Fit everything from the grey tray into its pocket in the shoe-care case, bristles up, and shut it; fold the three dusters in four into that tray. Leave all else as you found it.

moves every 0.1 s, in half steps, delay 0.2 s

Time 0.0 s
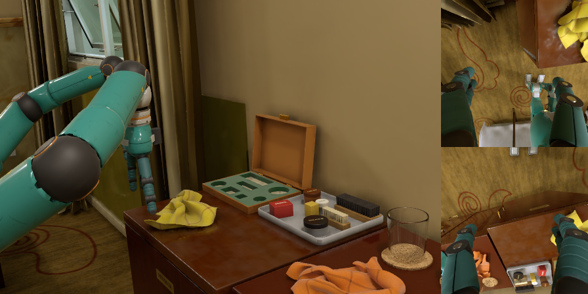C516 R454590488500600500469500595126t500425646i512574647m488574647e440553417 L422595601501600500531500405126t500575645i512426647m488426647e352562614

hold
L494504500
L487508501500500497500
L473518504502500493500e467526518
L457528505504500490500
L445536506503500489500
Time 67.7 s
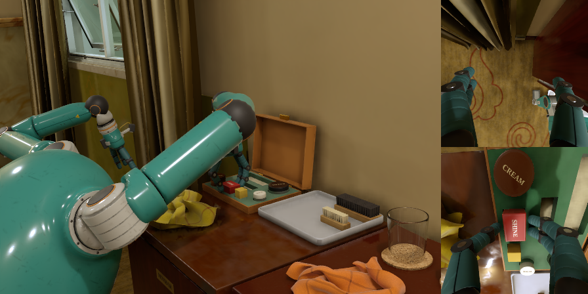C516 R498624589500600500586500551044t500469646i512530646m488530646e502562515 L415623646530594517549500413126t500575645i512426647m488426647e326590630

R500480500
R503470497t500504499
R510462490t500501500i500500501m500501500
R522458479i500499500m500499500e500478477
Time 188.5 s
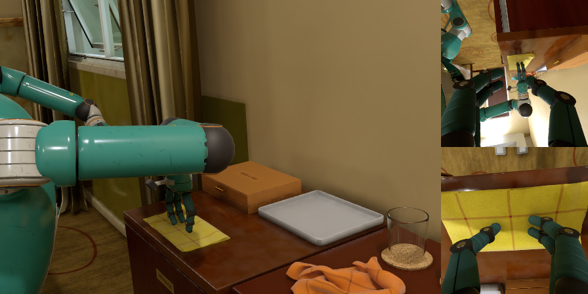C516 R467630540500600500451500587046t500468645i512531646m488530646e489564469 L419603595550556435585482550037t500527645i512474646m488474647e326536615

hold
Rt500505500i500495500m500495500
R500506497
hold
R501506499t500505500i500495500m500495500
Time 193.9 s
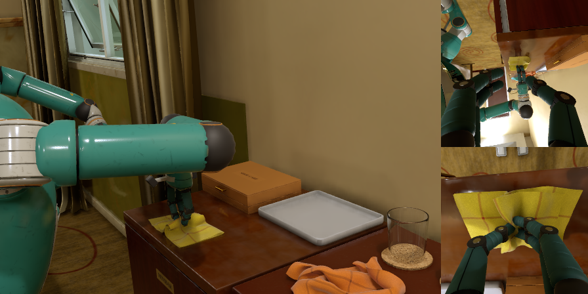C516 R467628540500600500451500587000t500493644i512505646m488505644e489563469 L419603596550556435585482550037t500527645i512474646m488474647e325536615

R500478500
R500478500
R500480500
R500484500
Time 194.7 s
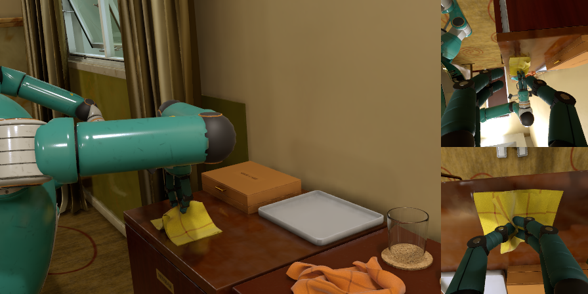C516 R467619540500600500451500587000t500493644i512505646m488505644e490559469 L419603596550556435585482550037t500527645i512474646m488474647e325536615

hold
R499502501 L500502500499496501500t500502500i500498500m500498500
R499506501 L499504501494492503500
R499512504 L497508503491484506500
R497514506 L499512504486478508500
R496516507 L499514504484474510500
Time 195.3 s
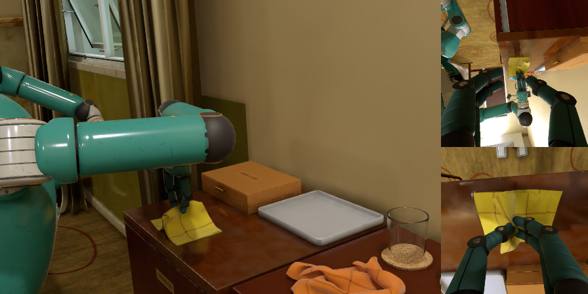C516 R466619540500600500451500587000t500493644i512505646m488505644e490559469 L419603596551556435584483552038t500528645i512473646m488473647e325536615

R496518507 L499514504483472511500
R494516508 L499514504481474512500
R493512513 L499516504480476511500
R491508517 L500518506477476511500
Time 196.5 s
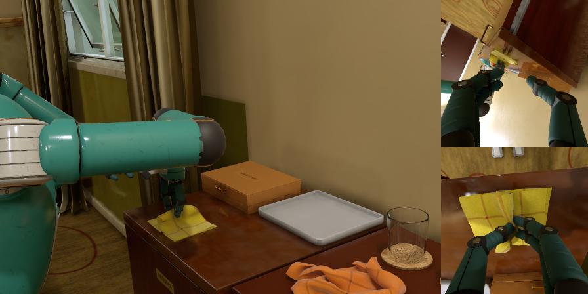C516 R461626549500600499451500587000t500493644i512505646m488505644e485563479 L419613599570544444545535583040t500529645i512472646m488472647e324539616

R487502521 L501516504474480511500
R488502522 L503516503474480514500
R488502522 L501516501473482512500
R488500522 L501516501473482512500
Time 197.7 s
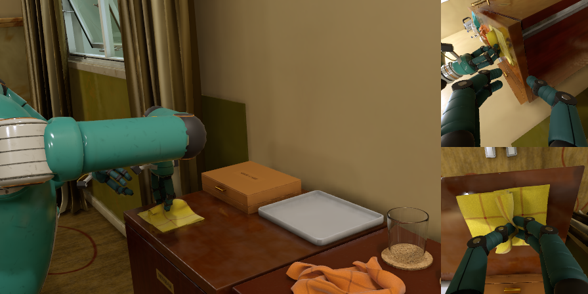C516 R453627564500600499451501587000t500493644i512505646m488505644e475563493 L421623600581533451498584554040t500529645i512472646m488472647e325548617

R488500522 L503512500474486511500
R491500517 L501510499481490507500
R496500510 L500506500489492505500
R499500504 L500502500
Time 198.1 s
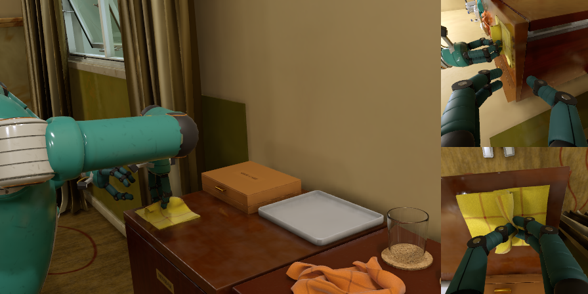C516 R451627568500600499451501587000t500493644i512505646m488505644e471563497 L422625600583531454487592537040t500529645i512472646m488472647e325551618

hold
hold
R497500503
R497500506
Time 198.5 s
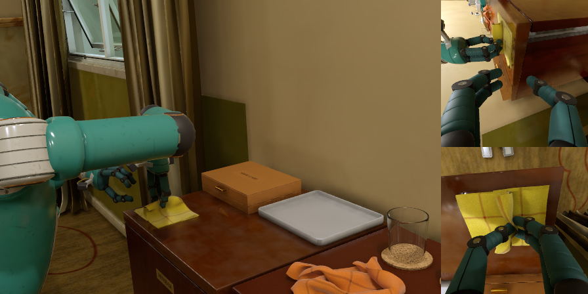C516 R450627570500600500451500587000t500493644i512505646m488505644e470563499 L422627600585530456482594530040t500529645i512472646m488472647e325552618

R493500513
R488502517
R487502521
R488502522
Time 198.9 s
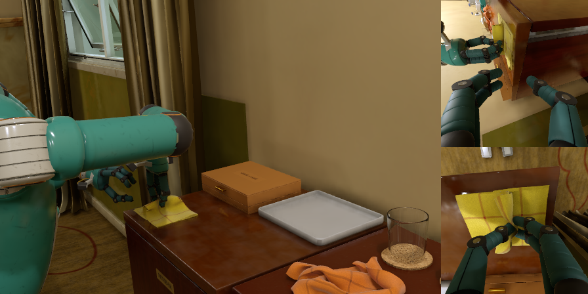C516 R449627572500600499451500587000t500493644i512505646m488505644e469563500 L422627600585530456482594530040t500529645i512472646m488472647e325552618

R487500521
R487500521
R488502522
R487502524
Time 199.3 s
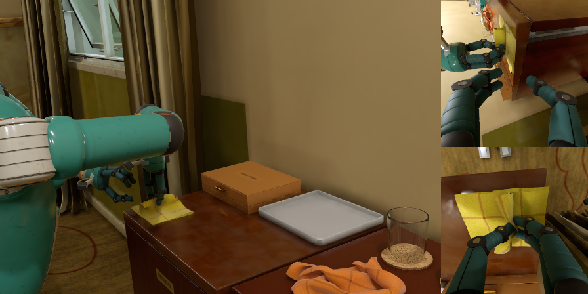C516 R446627576500600499451501587000t500493644i512505646m488505644e464563504 L422627600585530456482594530040t500529645i512472646m488472647e325552618

R487502521
R488502520
R491500514
R496500510
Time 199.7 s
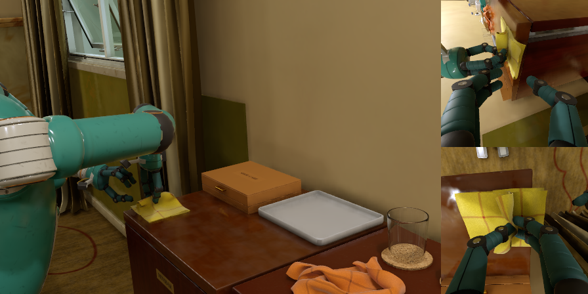C516 R444627580500600499451501587000t500493644i512505646m488505644e458563508 L422627600585530456482594530040t500529645i512472646m488472647e325552618

R499500504
hold
hold
hold
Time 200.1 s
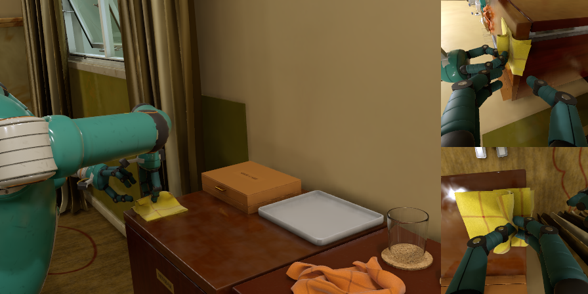C516 R442627583500600499451500587000t500493644i512505646m488505644e455563510 L422627600585530456482594530040t500529645i512472646m488472647e325552618

hold
hold
hold
hold
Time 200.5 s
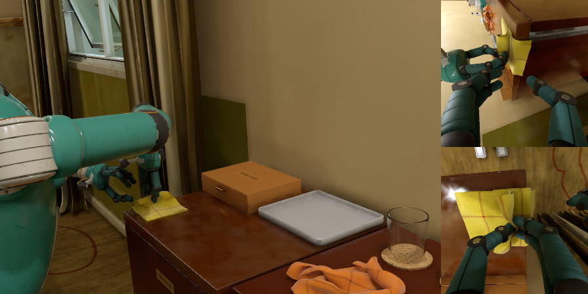C516 R442627583500600500451500587000t500493644i512505646m488505644e455563510 L422627600585530456482594530040t500529645i512472646m488472647e325552618

hold
Ri500478488
Rt500518489i500486492m500489494
Rt500501498i500502498m500503500
Rt500489501i500513500m500512502
Rt500486502i500514501m500514502
Rt500487503i500513502m500512502
Rt500494501i500506501m500505501
Rt500499500i500501500
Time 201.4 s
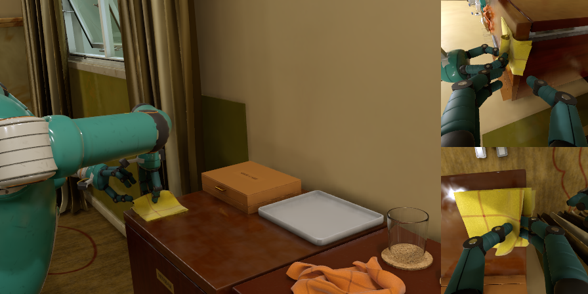C516 R442627583500600500451500587006t500488644i512511645m488512645e455563510 L422627600585530456482594530040t500529645i512472646m488472647e325552618

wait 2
R500494500 L500502500499500499500t500509500i500491500m500491500
R500488500 Lt500510500i500490500m500490500
R500476500 L503504500496500499500
R501464499 L503506500494500497500
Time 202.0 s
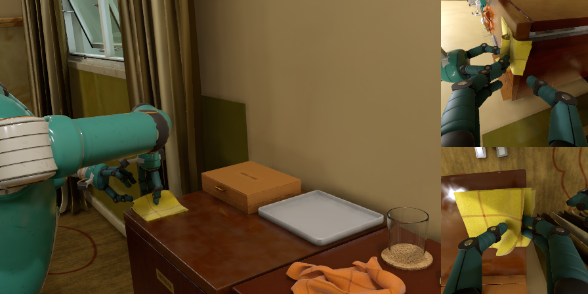C516 R442627583500600500451500587023t500480645i512519646m488519647e455563510 L422627600585530456482594530041t500530645i512472646m488472647e325552618

R503458497e510472496 L503508500493500496500
R504456493501498499500e516470493 L501508499493500496500
R510454482504494499500e534474478 L503508497493500496500
R518452469508490500500 L507510496493500496500
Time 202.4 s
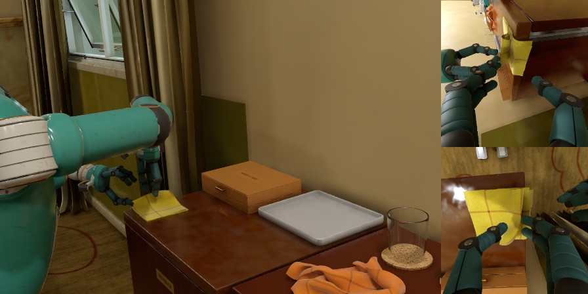C516 R443620582500600500451500587022t500480645i512519646m488519647e457559509 L422628600585526455485595526059t500539645i512462646m488462647e326555618

R526450452511484500500 L509514494493500496500
R532448441513478499500 L510516493492500494500
R535450436514476500500 L510514493490500496500
R535450433514476500500 L510514493490500496500
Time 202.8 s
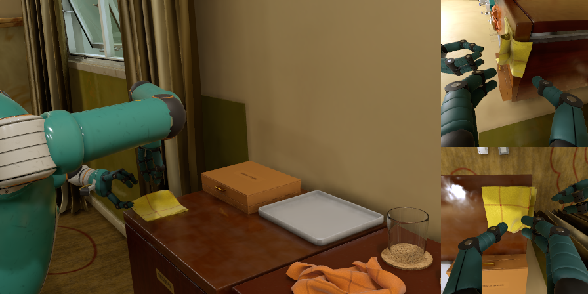C516 R445611578501600505446496584022t500480645i512519646m488519647e468554501 L423629600586521453488597521060t500539645i512462646m488462647e327560618

R537454431513476499500 L510514493492500494500e516526502
R537458431510476499500e551482417 L511512495492500494500
R539466429506478497500 L513508493
R540470426504478496500 L510506493496500499500
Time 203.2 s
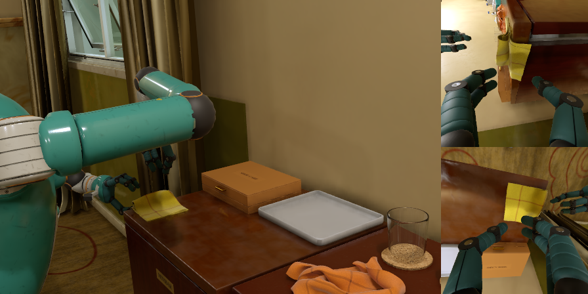C516 R453600564500599516432488573022t500480645i512519646m488519647e483551484 L426632598586515452491599515060t500539645i512462646m488462647e329566619

R540476423503476494500 L510506493
R540476423502476493500 L511504492499500499500
R540478423502478493500 L511504492497500497500
R540478423502478493500 L510504493
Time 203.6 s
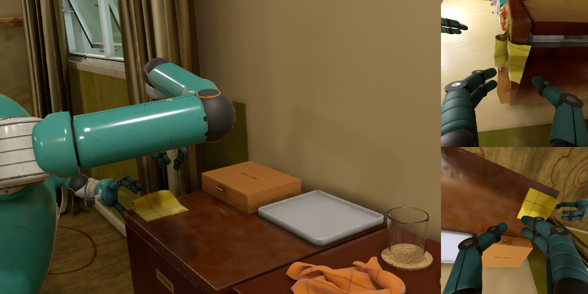C516 R461593549499598522421487559022t500480645i512519646m488519647e491548466 L428634597587511451494599510060t500539645i512462646m488462647e331570618

R540478423501478496500 L510504493
R541478422501478496500e506486408 L511504492499500499500
R541480422502476493500e500486408 L511504492
R542482423502476493500e493486409 L510502493497500500500
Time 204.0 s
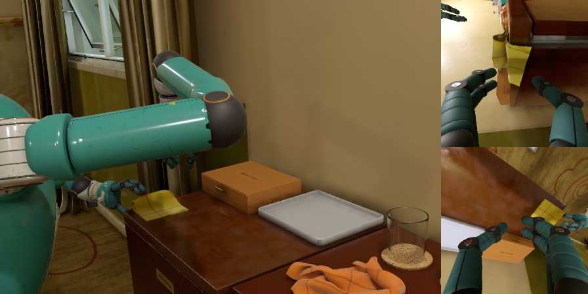C516 R471587530501597524410490543022t500480645i512519646m488519647e495547448 L430635595587509451495599509060t500539645i512462646m488462647e332572618

R541486424500476492500e489490411 L510502493
R544490424500474492500 L507504493
R545494423500474492500 L507502493
R545492423502474490500 L509498494
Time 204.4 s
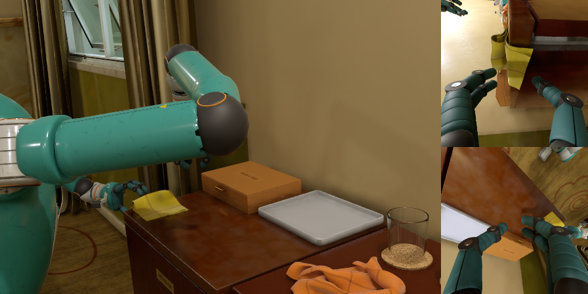C516 R480583513502597526404495526022t500480645i512519646m488519647e494544427 L433636593587508451495600508060t500539645i512462646m488462647e334574618

R542494426499474490500 L507500493
R538494436500476492500 L506502494
R529496452500484494500 L506502497
R518498469499490496500 L504500499
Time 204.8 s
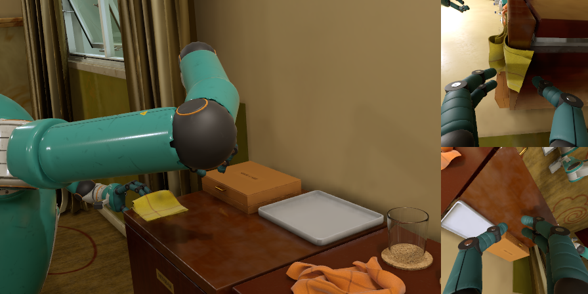C516 R490582497503596526400502507022t500480645i512519646m488519647e488543409 L434636592587508451495600507060t500539645i512462646m488462647e335575618

R509500486
hold
R500500500500500500500 L500500500
hold
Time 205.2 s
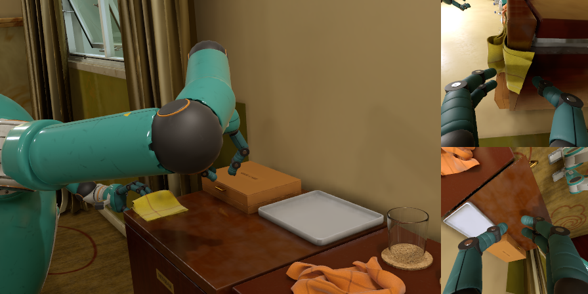C516 R494581489504596527400505498022t500480645i512519646m488519647e485541401 L435636591587508451495600507060t500539645i512462646m488462647e335576618

hold
L501500499
L503498494
L507494490500498497500
L509492489
L507492490
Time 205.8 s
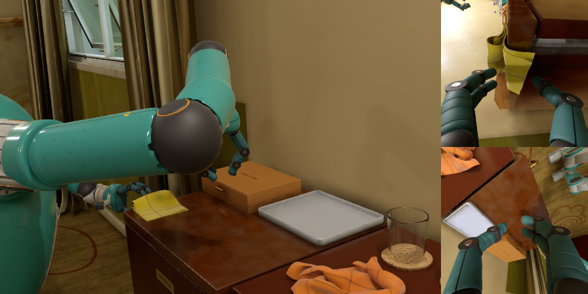C516 R494581489504596527400505498022t500480645i512519646m488519647e485541401 L436636591587508451495600508060t500539645i512462646m488462647e335576618

L504488493
L504482493
L503478494
L503478494t500496500
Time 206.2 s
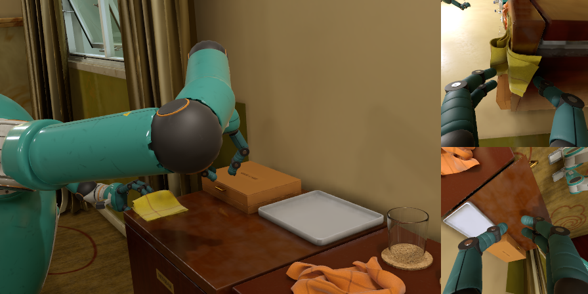C516 R494581490504596527400505498022t500480645i512519646m488519647e485541401 L437634590587508452496600508062t500541645i512462646m488462647e334575618

L503480494t500495500
L503484494
L503486494t500494500
Lt500494500
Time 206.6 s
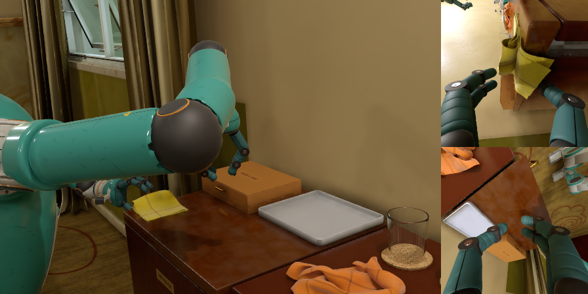C516 R494581489504596527400505498022t500480645i512519646m488519647e485541401 L437631590587508452496600508063t500542645i512462646m488462647e333572619

Lt500493500
hold
hold
Lt500493500
L501498499i500505500m500505500
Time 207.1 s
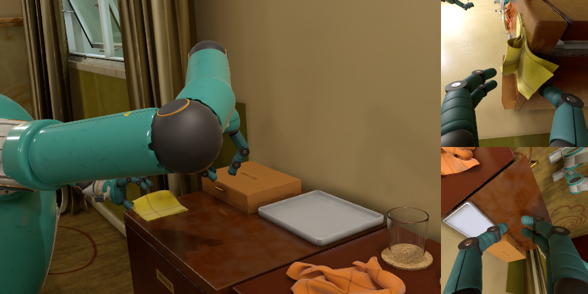C516 R494581489504596527400505498022t500480645i512519646m488519647e485541401 L437629590587508452495600509061t500540646i512462646m488462647e333571619

L497500506t500494500
L494502508t500495500i500505500m500505500
L496504507t500495500i500505500m500505500
Lt500495500i500505500m500505500
Lt500494500i500505500m500505500
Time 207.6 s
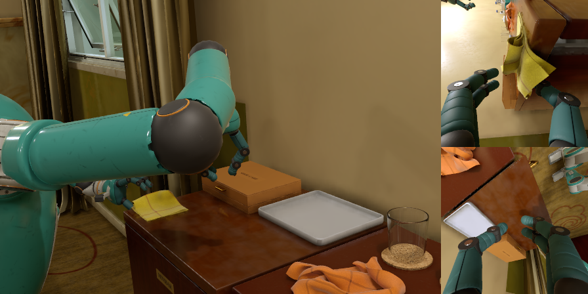C516 R494581489504596527400505498022t500480645i512519646m488519647e485541401 L436629591587507452496600508051t500535646i512466646m488466647e333571619

Lt500494500i500505500m500505500
Lt500494500i500505500m500505500
Lt500494500i500505500m500505500
Lt500494500i500505500m500505500
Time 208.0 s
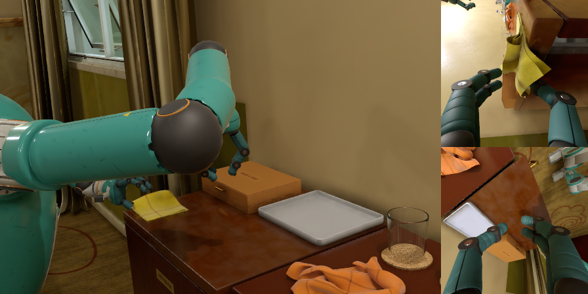C516 R494581489504596527400505498022t500480645i512519646m488519647e485541401 L436630591587507452496600508041t500529646i512471646m488471647e333572619

Lt500494500i500505500m500505500
Lt500494500i500505500m500505500
Lt500494500i500505500m500505500
Lt500494500i500505500m500505500
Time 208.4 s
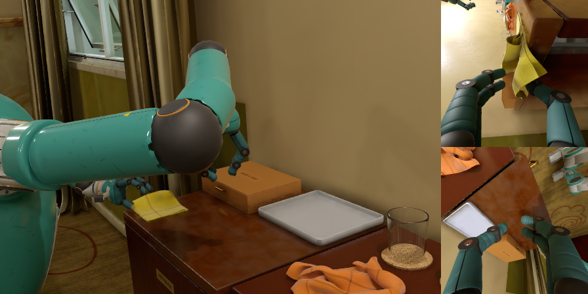C516 R494581489504596527400505498022t500480645i512519646m488519647e485541401 L436630591587507452496600507026t500521646i512478646m488478647e333572619

Lt500494500i500505500m500505500
Lt500494500i500505500m500505500
Lt500494500i500505500m500505500
Lt500494500i500505500m500506500
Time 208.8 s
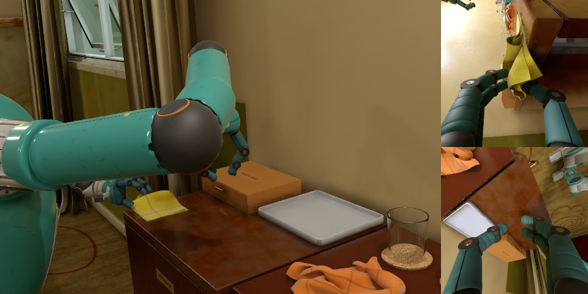C516 R494581489504596527400505498022t500480645i512519646m488519647e485541401 L436630591587507452496600507013t500514646i512483646m488483647e333572619

Lt500494500i500505500m500506500
Lt500494500i500505500m500506500
Lt500493499i500506499m500507499
Lt500498499i500508499m500508499
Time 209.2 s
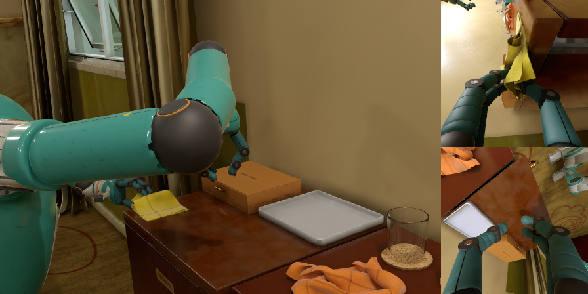C516 R494581489504596527400505498022t500480645i512519646m488519647e485541401 L436630591587507452496600507003t500508646i512488647m488489647e333572619

Lt500498498m500509498
Lt500489495i500508496m500509496
Lt500476488i500516492m500516492
Lt500466479i500524486m500524486
